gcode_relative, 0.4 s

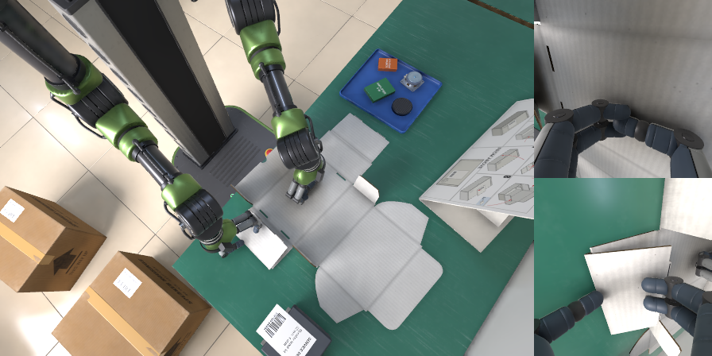R 444 -222 16, 30 43 -85, 7 88 47, 42, tips 0 -30 129, 12 28 130, -12 29 131. L 486 -48 -1, 14 -43 -89, 8 90 -42, 0, tips 0 -1 123, 12 -1 124, -12 0 127. Base. Camera 627 -228 846, -29 18 -94, 76 64 -11

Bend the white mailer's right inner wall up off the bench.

T1 G91 G1 X0.2 Y1.1 Z-0.6 A-0.1 B0.2 C0.0 S43.9
T1 M100 (index) 0.0 1.4 0.7
T2 M100 (thumb) 0.0 3.5 3.5
T2 M100 (index) 0.0 -2.4 3.8
T2 M100 (middle) 0.0 -2.6 3.7
